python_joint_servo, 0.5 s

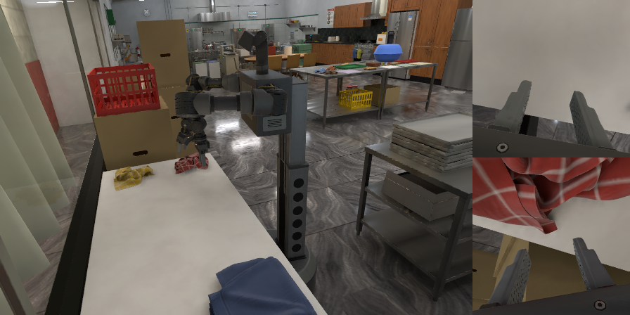R joints 91 44 -125 110 -64 -32 16, 496 -392 893, 27 -25 -93, 66 75 -1, 50. L joints 94 -4 -110 108 -69 -2 28, 393 -7 952, 0 0 -100, 14 -99 0, 46. Torso joints 820. Base. Camera 475 1471 1604, -16 -90 -40, -98 20 -5
right.servo_j([1.586, 0.776, -2.178, 1.923, -1.114, -0.553, 0.281])
right.gripper.move(0.050)
left.servo_j([1.640, -0.063, -1.918, 1.881, -1.211, -0.036, 0.495])
left.gripper.move(0.046)
torso.move(0.820)
base.move(0.000, 0.000, 0.000)

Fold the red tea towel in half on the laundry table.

right.servo_j([1.528, 0.808, -2.183, 1.856, -0.988, -0.582, 0.081])
right.gripper.move(0.046)
left.servo_j([1.643, -0.062, -1.915, 1.884, -1.213, -0.033, 0.497])
torso.move(0.818)
